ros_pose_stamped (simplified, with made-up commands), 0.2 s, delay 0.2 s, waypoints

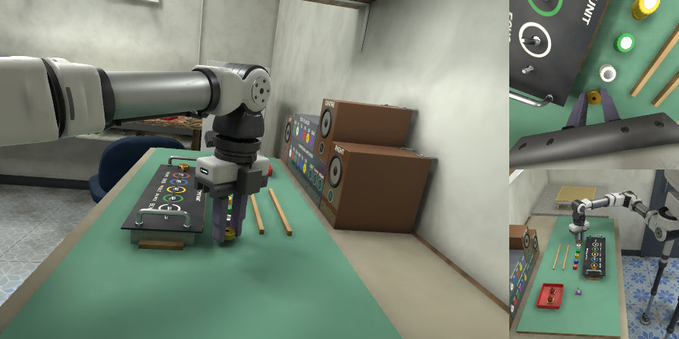R 688 -175 36, -1 -1 -100, 87 49 -1, 25. Base. Camera 579 -616 272, 29 92 -27, 95 -27 12
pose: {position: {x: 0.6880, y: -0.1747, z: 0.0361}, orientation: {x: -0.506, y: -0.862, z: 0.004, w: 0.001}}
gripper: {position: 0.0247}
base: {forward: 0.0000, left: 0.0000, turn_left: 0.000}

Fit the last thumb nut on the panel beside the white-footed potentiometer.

pose: {position: {x: 0.6737, y: -0.1701, z: 0.0681}, orientation: {x: -0.339, y: -0.941, z: 0.002, w: 0.001}}
gripper: {position: 0.0000}
base: {forward: -0.0010, left: 0.0000, turn_left: 0.000}
